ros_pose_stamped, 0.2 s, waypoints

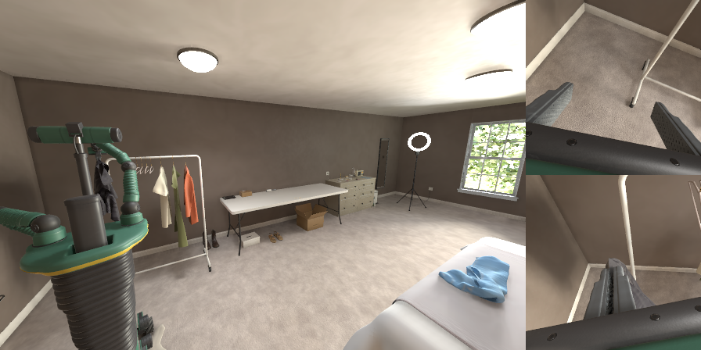R 573 -31 826, 82 9 -57, 12 -99 0, 4. L 453 216 115, 71 0 -71, 0 -100 0, 109. Base. Camera -1474 -192 916, 77 -61 -17, -63 -78 -2
right_pose: {position: {x: 0.5730, y: -0.0314, z: 0.8261}, orientation: {x: -0.883, y: -0.052, z: -0.465, w: 0.025}}
right_gripper: {position: 0.0044}
left_pose: {position: {x: 0.4533, y: 0.2162, z: 0.1149}, orientation: {x: 0.924, y: 0.000, z: 0.384, w: 0.001}}
left_gripper: {position: 0.1085}
base: {forward: 0.0000, left: 0.0000, turn_left: 0.000}

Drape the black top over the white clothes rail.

right_pose: {position: {x: 0.5726, y: -0.0313, z: 0.8269}, orientation: {x: -0.883, y: -0.052, z: -0.467, w: 0.025}}
right_gripper: {position: 0.0040}
left_pose: {position: {x: 0.4531, y: 0.2164, z: 0.1150}, orientation: {x: 0.924, y: 0.000, z: 0.384, w: 0.001}}
base: {forward: 0.0000, left: 0.0002, turn_left: 0.000}
